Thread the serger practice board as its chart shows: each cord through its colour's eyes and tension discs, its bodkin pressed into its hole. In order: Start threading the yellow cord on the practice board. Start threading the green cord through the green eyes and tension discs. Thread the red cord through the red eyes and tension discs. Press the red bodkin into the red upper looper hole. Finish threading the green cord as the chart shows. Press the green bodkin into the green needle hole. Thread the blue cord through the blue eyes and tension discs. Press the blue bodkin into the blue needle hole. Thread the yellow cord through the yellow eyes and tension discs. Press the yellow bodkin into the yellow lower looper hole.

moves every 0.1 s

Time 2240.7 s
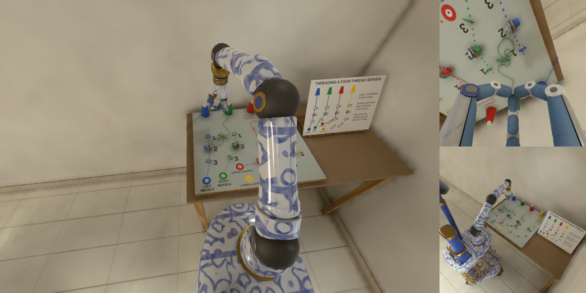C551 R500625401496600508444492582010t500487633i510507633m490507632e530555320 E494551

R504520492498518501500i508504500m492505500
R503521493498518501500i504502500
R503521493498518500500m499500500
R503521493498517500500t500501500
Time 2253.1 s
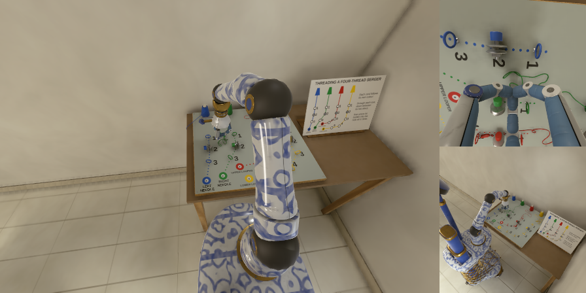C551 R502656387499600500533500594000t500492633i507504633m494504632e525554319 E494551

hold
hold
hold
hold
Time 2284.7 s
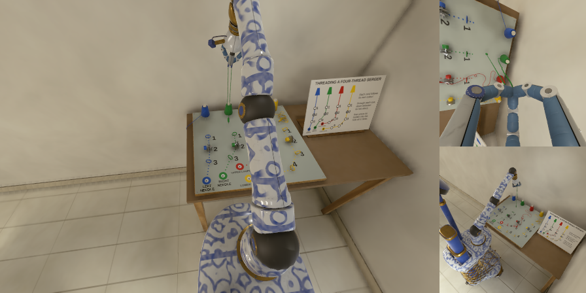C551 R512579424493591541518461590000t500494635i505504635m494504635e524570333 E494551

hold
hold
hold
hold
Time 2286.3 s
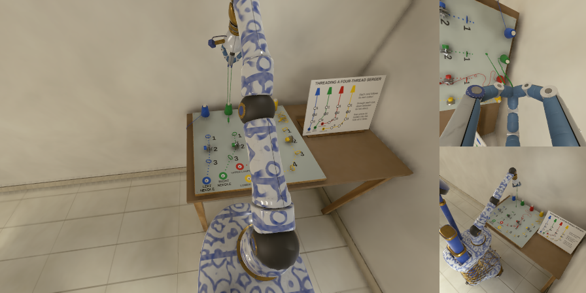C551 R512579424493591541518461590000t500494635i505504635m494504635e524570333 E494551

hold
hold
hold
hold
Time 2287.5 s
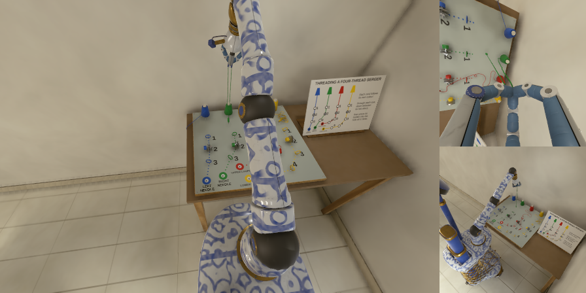C551 R512579424493591541518461590000t500494635i505504635m494504635e524570333 E494551

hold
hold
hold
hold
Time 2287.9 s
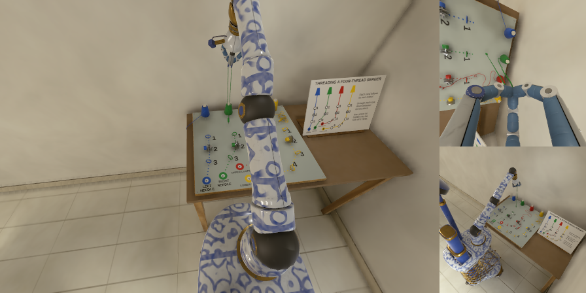C551 R512579424493591541518461590000t500494635i505504635m494504635e524570333 E494551

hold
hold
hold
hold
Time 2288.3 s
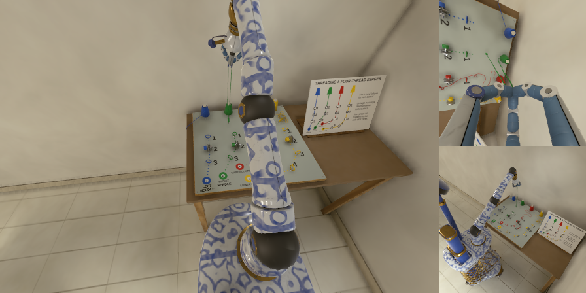C551 R512579424493591541518461590000t500494635i505504635m494504635e524570333 E494551

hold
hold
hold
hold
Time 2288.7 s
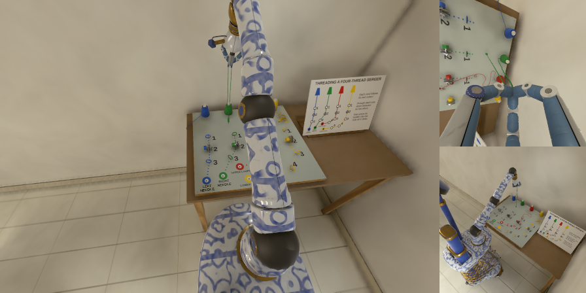C551 R512579424493591541518461590000t500494635i505504635m494504635e524570333 E494551

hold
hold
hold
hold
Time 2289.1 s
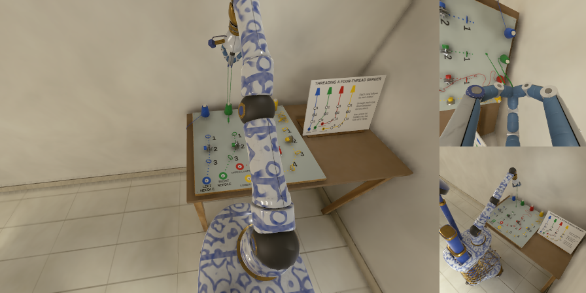C551 R512579424493591541518461590000t500494635i505504635m494504635e524570333 E494551

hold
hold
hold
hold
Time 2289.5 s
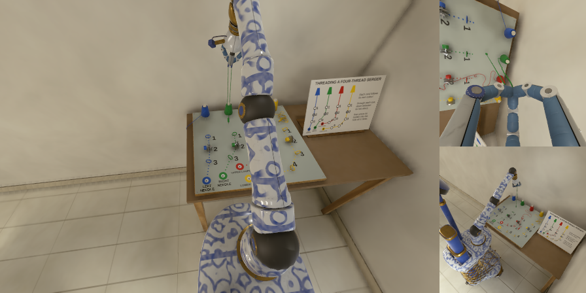C551 R512579424493591541518461590000t500494635i505504635m494504635e524570333 E494551

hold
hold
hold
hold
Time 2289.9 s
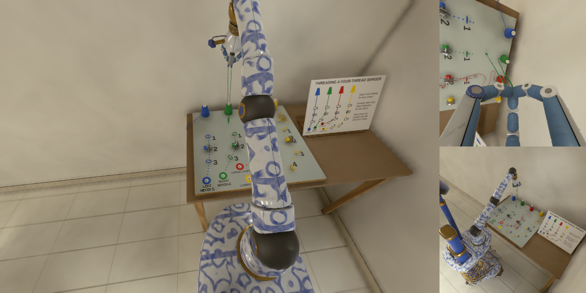C551 R512579424493591541518461590000t500494635i505504635m494504635e524570333 E494551

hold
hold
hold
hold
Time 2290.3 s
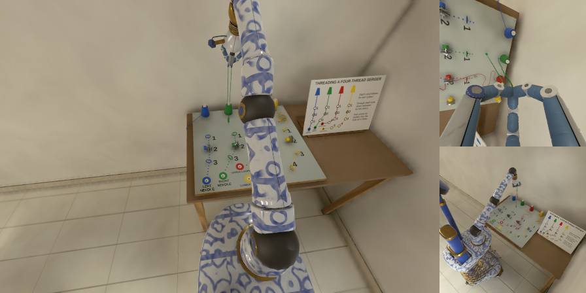C551 R512579424493591541518461590000t500494635i505504635m494504635e524570333 E494551

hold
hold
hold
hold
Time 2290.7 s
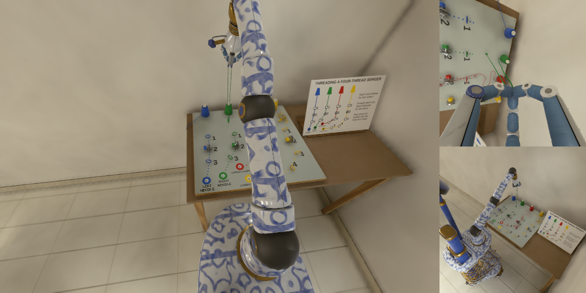C551 R512579424493591541518461590000t500494635i505504635m494504635e524570333 E494551

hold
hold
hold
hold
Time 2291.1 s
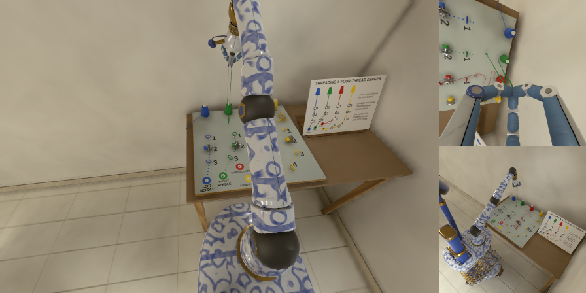C551 R512579424493591541518461590000t500494635i505504635m494504635e524570333 E494551

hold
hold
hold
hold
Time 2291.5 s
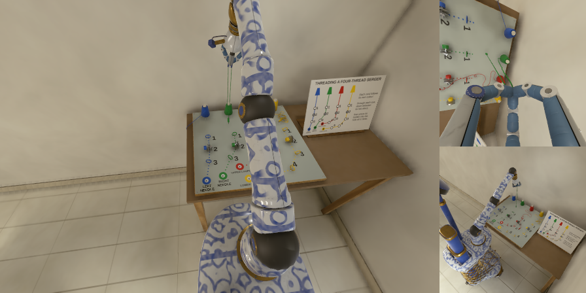C551 R512579424493591541518461590000t500494635i505504635m494504635e524570333 E494551

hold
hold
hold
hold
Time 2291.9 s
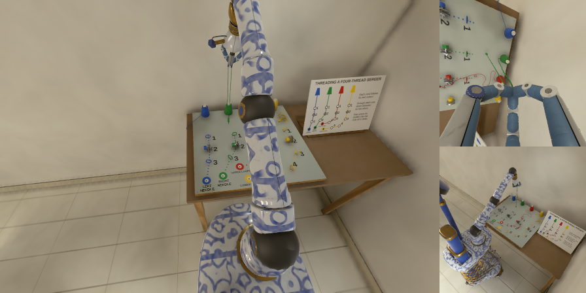C551 R512579424493591541518461590000t500494635i505504635m494504635e524570333 E494551

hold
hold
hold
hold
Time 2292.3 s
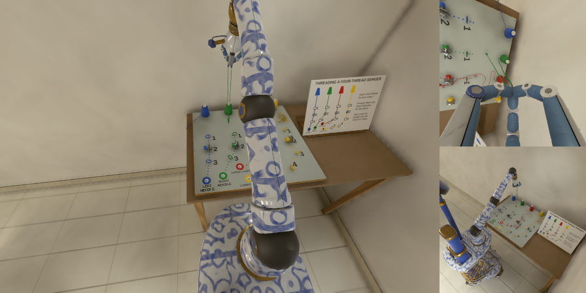C551 R512579424493591541518461590000t500494635i505504635m494504635e524570333 E494551

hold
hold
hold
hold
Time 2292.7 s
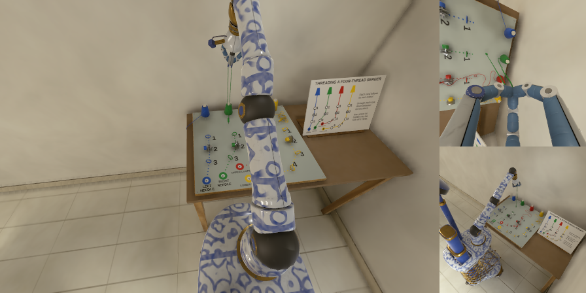C551 R512579424493591541518461590000t500494635i505504635m494504635e524570333 E494551

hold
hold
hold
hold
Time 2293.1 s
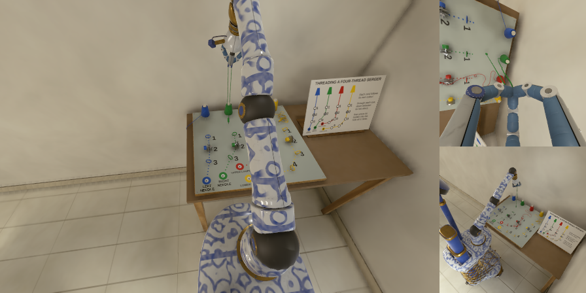C551 R512579424493591541518461590000t500494635i505504635m494504635e524570333 E494551

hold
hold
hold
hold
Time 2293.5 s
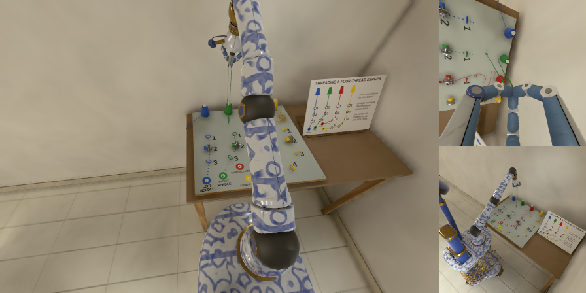C551 R512579424493591541518461590000t500494635i505504635m494504635e524570333 E494551

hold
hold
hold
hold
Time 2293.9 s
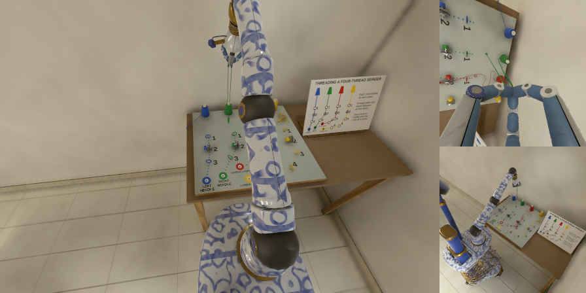C551 R512579424493591541518461590000t500494635i505504635m494504635e524570333 E494551

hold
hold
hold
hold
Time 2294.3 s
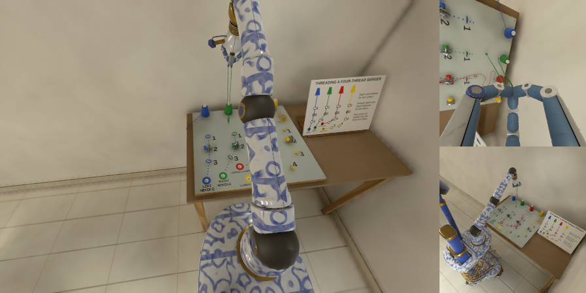C551 R512579424493591541518461590000t500494635i505504635m494504635e524570333 E494551

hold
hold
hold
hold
